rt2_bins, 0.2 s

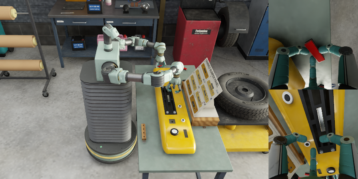R 554 -132 127, 0 -1 -100, -71 70 0, 38, tips 0 -27 133, 23 14 133, -23 14 132. L 493 375 2, 0 0 -100, -33 94 0, 25, tips 0 24 132, 16 -11 132, -14 -9 132. Base. Camera 203 -1589 1382, 2 76 -65, 100 -1 2

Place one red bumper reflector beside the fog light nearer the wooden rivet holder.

0 128 128 128 128 128 128 187 128 128 128 128 128 128 128 128 128 128 128 140 128 128 127 238 128 128 128 128 128 128 128 128 128 128 128 128
